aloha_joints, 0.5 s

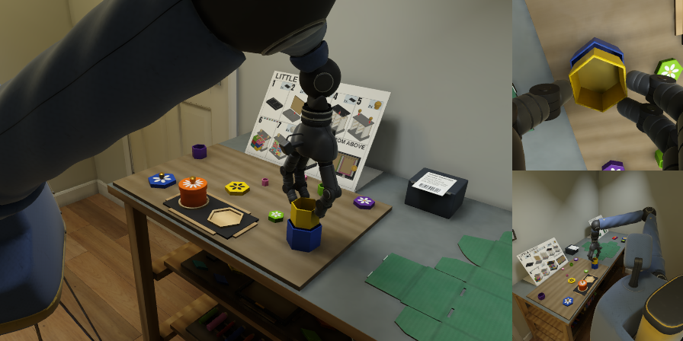R joints 133 38 -122 114 -73 28 60, 687 -212 119, 1 1 -100, -20 98 1, 48, tips 0 -36 177, 15 36 178, -15 32 178. Torso joints 430. Base. Camera 300 -876 545, 33 84 -42, 93 -36 2
[2.320, 0.664, -2.122, 1.997, -1.274, 0.493, 1.048, 0.31, 0.000, -0.036, 0.177, 0.015, 0.036, 0.178, -0.015, 0.032, 0.178, 0.430, 0.000, 0.000, 0.000]

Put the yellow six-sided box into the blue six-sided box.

[2.299, 0.663, -2.136, 2.008, -1.249, 0.463, 1.062, 0.30, 0.000, -0.035, 0.177, 0.015, 0.033, 0.177, -0.015, 0.033, 0.178, 0.429, 0.000, 0.000, 0.000]
